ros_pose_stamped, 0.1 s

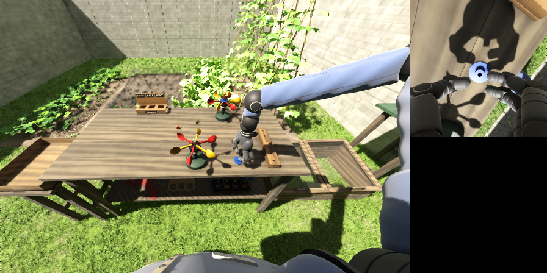R 625 -235 867, 0 0 -100, -93 -36 0, 29, tips 0 -27 159, 15 25 160, -15 25 160. Base. Camera 138 -10 1508, 72 -3 -70, -5 -100 0
pose: {position: {x: 0.6247, y: -0.2347, z: 0.8666}, orientation: {x: -0.826, y: 0.564, z: -0.002, w: 0.002}}
gripper: {position: 0.0293}
thumb: {thumb_x: 0.0000, thumb_y: -0.0271, thumb_z: 0.1587}
index: {index_x: 0.0152, index_y: 0.0246, index_z: 0.1602}
middle: {middle_x: -0.0152, middle_y: 0.0248, middle_z: 0.1603}
base: {forward: 0.0000, left: 0.0000, turn_left: 0.000}

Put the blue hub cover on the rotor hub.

pose: {position: {x: 0.6246, y: -0.2354, z: 0.8555}, orientation: {x: -0.826, y: 0.563, z: -0.002, w: 0.003}}
gripper: {position: 0.0287}
thumb: {thumb_x: 0.0000, thumb_y: -0.0266, thumb_z: 0.1585}
index: {index_x: 0.0152, index_y: 0.0244, index_z: 0.1602}
middle: {middle_x: -0.0152, middle_y: 0.0254, middle_z: 0.1601}
base: {forward: 0.0000, left: 0.0001, turn_left: 0.000}
